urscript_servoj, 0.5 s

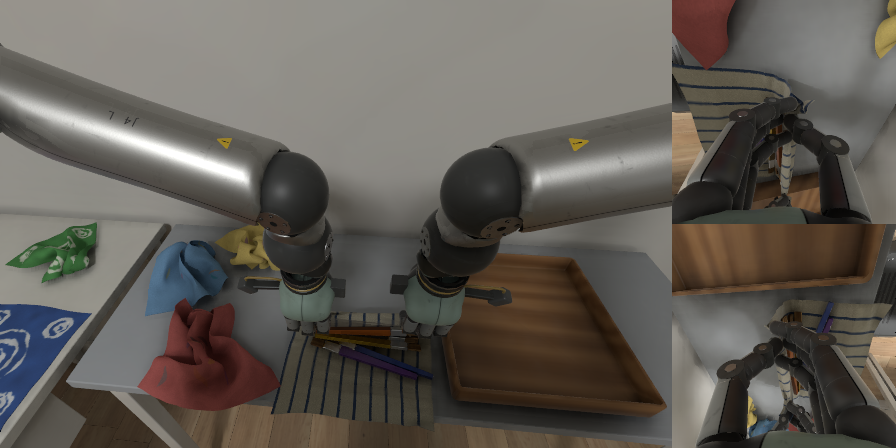R joints 122 26 -114 128 -68 4 10, 450 -100 87, 23 -1 -97, -97 1 -23, 0, tips 0 -10 145, 23 -6 144, 0 6 149, -23 -6 144. L joints 117 22 -110 126 -71 2 11, 450 73 72, 22 1 -98, 98 -1 22, 0, tips 0 9 145, 23 5 143, 0 -7 149, -23 5 143. Torso joints 615. Base. Camera 139 7 550, 75 7 -65, 9 -100 0
servoj([2.1358, 0.4496, -1.9879, 2.2422, -1.1844, 0.0722, 0.1819]) # right
rq_move(255) # right
set_thumb([0.000, -0.010, 0.145]) # right
set_index([0.023, -0.006, 0.144]) # right
set_middle([0.000, 0.006, 0.149]) # right
set_ring([-0.023, -0.006, 0.144]) # right
servoj([2.0436, 0.3811, -1.9280, 2.1913, -1.2316, 0.0380, 0.1895]) # left
rq_move(255) # left
set_thumb([0.000, 0.009, 0.145]) # left
set_index([0.023, 0.005, 0.143]) # left
set_middle([0.000, -0.007, 0.149]) # left
set_ring([-0.023, 0.005, 0.143]) # left
set_torso([0.615])
set_base([0.000, 0.000, 0.0000])

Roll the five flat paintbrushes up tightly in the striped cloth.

servoj([2.1309, 0.4195, -1.9918, 2.3482, -1.1970, -0.0645, 0.3085]) # right
set_thumb([0.000, 0.001, 0.139]) # right
set_index([0.023, -0.007, 0.143]) # right
set_middle([0.000, -0.006, 0.143]) # right
servoj([2.0464, 0.3570, -1.9433, 2.2933, -1.2345, -0.0938, 0.3086]) # left
set_thumb([0.000, -0.004, 0.138]) # left
set_middle([0.000, 0.005, 0.143]) # left
set_ring([-0.023, 0.005, 0.144]) # left
